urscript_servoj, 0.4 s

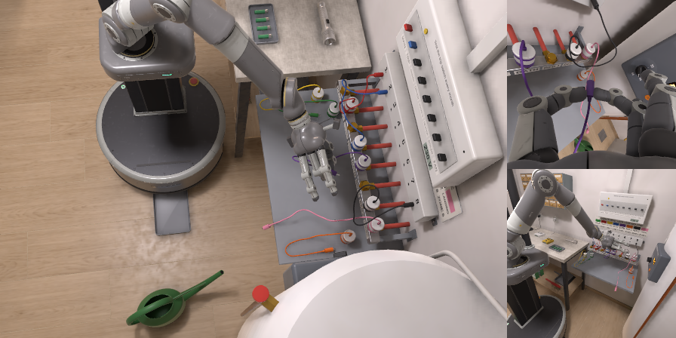R joints -41 30 16 109 64 -31 9, 554 548 244, 70 47 -54, 72 -45 54, 8, tips 0 -20 157, 30 94 176, 0 12 160, -30 95 176. Torso joints 735. Base. Camera 955 190 1597, -30 9 -95, 11 99 6
servoj([-0.7100, 0.5255, 0.2877, 1.8999, 1.1254, -0.5435, 0.1642])
rq_move(241)
set_thumb([0.000, -0.020, 0.157])
set_index([0.030, 0.094, 0.176])
set_middle([0.000, 0.012, 0.160])
set_ring([-0.030, 0.095, 0.176])
set_torso([0.735])
set_base([0.000, 0.000, 0.0000])

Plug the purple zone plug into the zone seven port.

servoj([-0.5443, 0.6732, 0.4378, 1.7320, 0.5418, -0.4787, 0.1023])
rq_move(255)
set_thumb([0.000, -0.014, 0.154])
set_middle([0.000, 0.002, 0.154])
set_torso([0.737])
set_base([0.000, 0.000, -0.0001])
